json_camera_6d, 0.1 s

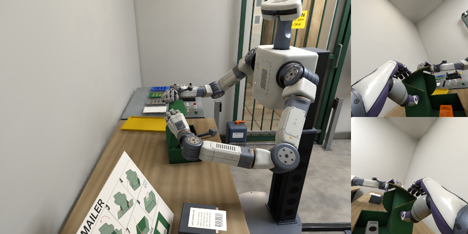R -8 -62 1261, 8 79 -61, -31 -56 -77, 59, tips 15 10 125, 21 84 125, 4 84 125, -13 85 122, -27 87 109. L 13 24 1075, -10 6 99, 40 92 -2, 62, tips 15 -7 124, 21 -84 126, 4 -84 125, -13 -85 122, -28 -87 109. Base. Camera 1528, -3 -91 -42
{"right": {"position": [-0.008, -0.062, 1.261], "rotation": [0.948, -0.246, -0.202, -0.309, -0.562, -0.767], "gripper": 0.059, "thumb": [0.015, 0.010, 0.125], "index": [0.021, 0.084, 0.125], "middle": [0.004, 0.084, 0.125], "ring": [-0.013, 0.085, 0.122], "little": [-0.027, 0.087, 0.109]}, "left": {"position": [0.013, 0.024, 1.075], "rotation": [0.911, -0.396, 0.116, 0.400, 0.916, -0.016], "gripper": 0.062, "thumb": [0.015, -0.007, 0.124], "index": [0.021, -0.084, 0.126], "middle": [0.004, -0.084, 0.125], "ring": [-0.013, -0.085, 0.122], "little": [-0.028, -0.087, 0.109]}, "base": [0.000, 0.000, 0.000]}

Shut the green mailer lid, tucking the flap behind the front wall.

{"right": {"position": [0.005, -0.057, 1.263], "rotation": [0.962, -0.204, -0.181, -0.267, -0.580, -0.770], "gripper": 0.060, "thumb": [0.015, 0.009, 0.125], "index": [0.021, 0.084, 0.125], "middle": [0.004, 0.084, 0.125], "ring": [-0.013, 0.085, 0.122], "little": [-0.027, 0.087, 0.109]}, "left": {"position": [0.025, 0.028, 1.079], "rotation": [0.926, -0.353, 0.137, 0.358, 0.934, -0.014], "gripper": 0.063, "thumb": [0.015, -0.005, 0.124], "index": [0.021, -0.085, 0.126], "middle": [0.004, -0.084, 0.125], "ring": [-0.013, -0.085, 0.122], "little": [-0.028, -0.087, 0.109]}, "base": [0.000, 0.000, 0.000]}
